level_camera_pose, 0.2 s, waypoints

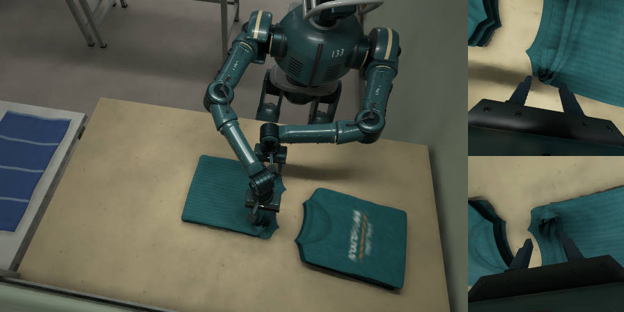R 109 1051 339, 11 98 -14, -97 14 21, 55. L 144 1052 520, 13 99 -8, -97 14 21, 54. Base. Camera 1934, 0 88 48, 100 -1 0
R527763335511598486403514521055 L536763380513599492403514521054 B500500500

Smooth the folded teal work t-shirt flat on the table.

R521764333511598486403514521020 L532764381513599492403514521020
